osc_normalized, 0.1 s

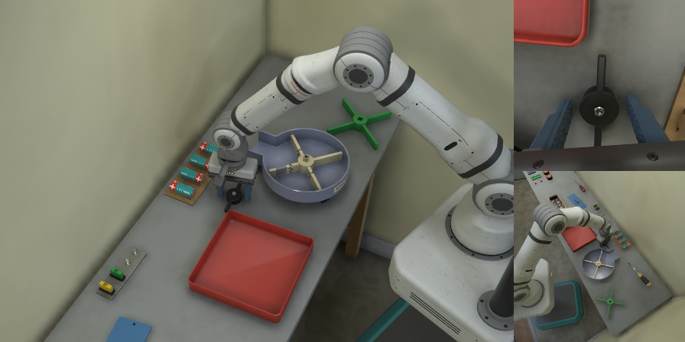R 569 286 18, 0 0 -100, 84 54 0, 58. Base. Camera -209 954 1268, 48 -46 -75, -69 -72 0

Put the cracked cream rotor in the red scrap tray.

[0.002, 0.000, 0.123, 0.000, 0.000, 0.000, -0.05, 0.000, 0.000, 0.000]
